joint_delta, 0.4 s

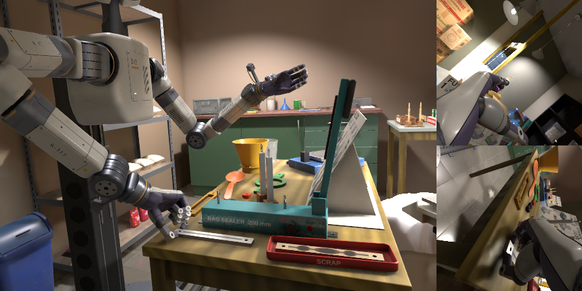R joints 84 89 -144 120 96 10 -90, 347 -334 0, 56 -12 -82, 20 98 0, 11, tips 17 29 106, 18 65 107, 7 44 68, -9 40 60, -20 39 54. L joints 27 19 -16 105 79 -29 44, 607 51 380, 11 -99 12, -96 -14 -22, 96, tips 15 12 123, 21 -106 124, 4 -106 125, -13 -107 122, -28 -104 102. Torso joints 693. Base. Camera 572 -985 317, -19 97 -16, 98 18 -6

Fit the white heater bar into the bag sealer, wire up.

R495526515483252482734497t500501499i500497499m500500497r499501497l500501498 B500500500
